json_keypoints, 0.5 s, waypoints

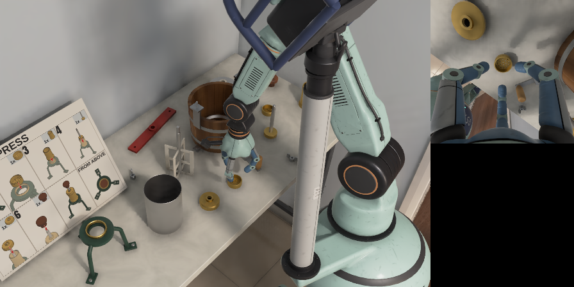R 293 170 66, -1 2 -100, 65 -76 -2, 52, tips 0 -35 147, 29 17 147, -29 17 146. Base. Camera -568 685 1205, 62 -32 -72, -44 -90 2
{"arm": {"points": [293.5, 167.9, 186.4, 269.2, 197.5, 67.0, 316.6, 142.8, 65.8], "thumb": [0.0, -34.5, 146.6], "index": [29.3, 17.2, 146.7], "middle": [-29.5, 17.0, 146.4]}, "base": [0.0, 0.0, 0.000]}

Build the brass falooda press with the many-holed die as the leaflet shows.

{"arm": {"points": [294.6, 167.7, 178.4, 270.5, 195.0, 58.3, 318.9, 139.8, 58.5], "thumb": [0.0, -34.5, 146.8], "index": [30.0, 17.7, 146.9], "middle": [-30.2, 17.5, 146.7]}, "base": [-0.3, -0.4, 0.000]}
